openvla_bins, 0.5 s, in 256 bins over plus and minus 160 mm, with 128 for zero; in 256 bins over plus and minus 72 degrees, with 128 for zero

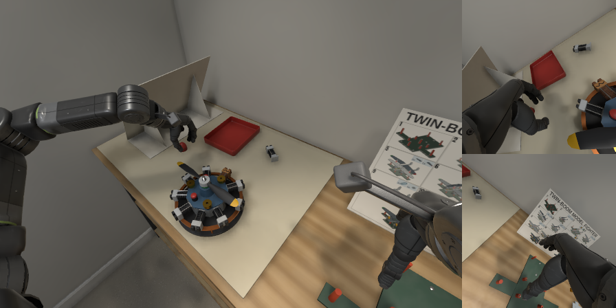R 245 134 304, 8 73 68, 67 -54 51, 96, tips 15 -12 123, 21 106 124, 4 106 125, -13 107 122, -28 104 102. L -148 -35 677, 8 72 68, -50 62 -60, 37, tips 15 -21 124, 24 -73 125, 6 -73 125, -10 -40 66, -22 -39 60. Base. Camera 1398, -8 -73 -68

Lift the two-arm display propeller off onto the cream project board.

128 128 128 128 128 128 255 128 128 128 128 128 128 128 128 128 128 128 128 128 128 128 169 170 48 129 140 138 100 128 128 128 128 128 128 128 128 128 128 128 128 128 128 128 128 128 128
